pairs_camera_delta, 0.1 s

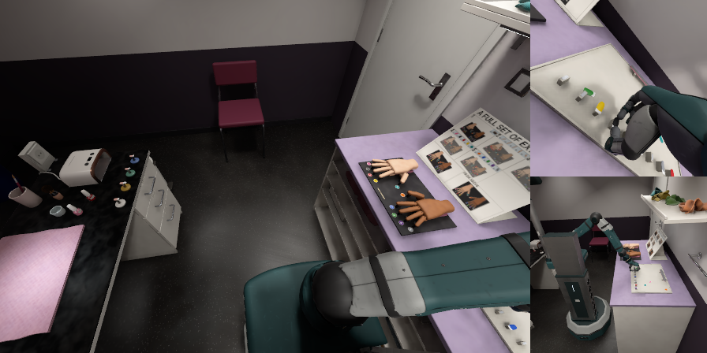R 733 398 652, 1 68 73, 99 -10 8, 9, tips 17 29 106, 18 62 108, 6 44 69. Base. Head -9 52. Camera 781, 0 -62 -78

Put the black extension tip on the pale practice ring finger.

position x=-8 y=-10 z=-12 rotation rx=+0.5 ry=+0.3 rz=+0.4 grip=-2 thumb thumb_x=+0 thumb_y=+1 thumb_z=-1 index index_x=+0 index_y=-2 index_z=-1 middle middle_x=+0 middle_y=+0 middle_z=+0 | head pan=+0.1 tilt=+0.0
